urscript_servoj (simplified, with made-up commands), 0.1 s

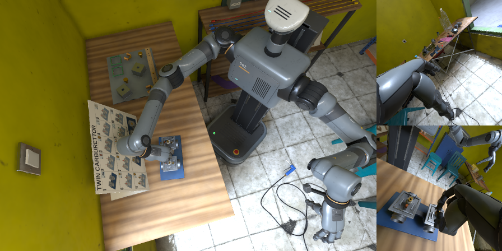R joints 78 29 -48 51 107 -104 -89, 627 -75 145, 0 0 -100, -64 77 0, 0, tips 17 35 107, 25 54 109, 6 44 69, -13 42 62. L joints -15 71 35 130 51 -103 64, 421 511 238, 1 -1 -100, -64 -77 0, 96, tips 17 13 122, 29 -106 123, 6 -107 125, -18 -107 121. Torso joints 605. Base. Camera 700 190 1064, -26 -29 -92, -70 72 -3
right: servoj([1.3594, 0.5006, -0.8364, 0.8891, 1.8694, -1.8158, -1.5452])
right: rq_move(255)
right: set_thumb([0.017, 0.035, 0.107])
right: set_index([0.025, 0.054, 0.109])
right: set_middle([0.006, 0.044, 0.069])
right: set_ring([-0.013, 0.042, 0.062])
left: servoj([-0.2632, 1.2322, 0.6099, 2.2682, 0.8873, -1.8047, 1.1199])
left: rq_move(0)
left: set_thumb([0.017, 0.013, 0.122])
left: set_index([0.029, -0.106, 0.123])
left: set_middle([0.006, -0.107, 0.125])
left: set_ring([-0.018, -0.107, 0.121])
set_torso([0.605])
set_base([0.000, 0.000, 0.0000])

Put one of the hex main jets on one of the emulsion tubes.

right: servoj([1.3580, 0.5028, -0.8351, 0.8867, 1.8693, -1.8167, -1.5499])
right: set_thumb([0.018, 0.038, 0.107])
right: set_index([0.025, 0.052, 0.108])
right: set_middle([0.006, 0.044, 0.070])
left: servoj([-0.2576, 1.2393, 0.6031, 2.2659, 0.8887, -1.8052, 1.1249])
set_base([0.000, 0.000, 0.0519])
